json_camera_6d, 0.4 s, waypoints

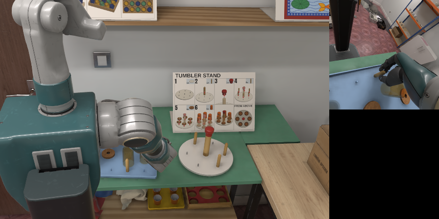R -298 210 1277, -3 83 56, -68 39 -62, 9, tips 14 34 125, 24 57 126, 6 59 125, -10 40 66, -22 39 60. Base. Camera 1867, 4 -83 -56
{"arm": {"position": [-0.298, 0.210, 1.277], "rotation": [0.735, 0.395, -0.551, -0.677, 0.392, -0.623], "gripper": 0.009, "thumb": [0.014, 0.034, 0.125], "index": [0.024, 0.057, 0.126], "middle": [0.006, 0.059, 0.125], "ring": [-0.010, 0.040, 0.066], "little": [-0.022, 0.039, 0.060]}, "base": [0.000, 0.000, 0.000]}

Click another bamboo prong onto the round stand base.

{"arm": {"position": [-0.297, 0.205, 1.273], "rotation": [0.735, 0.396, -0.550, -0.677, 0.392, -0.623], "gripper": 0.008, "thumb": [0.015, 0.032, 0.124], "index": [0.024, 0.057, 0.125], "middle": [0.006, 0.052, 0.125], "ring": [-0.010, 0.041, 0.065], "little": [-0.021, 0.039, 0.060]}, "base": [0.000, 0.000, 0.000]}
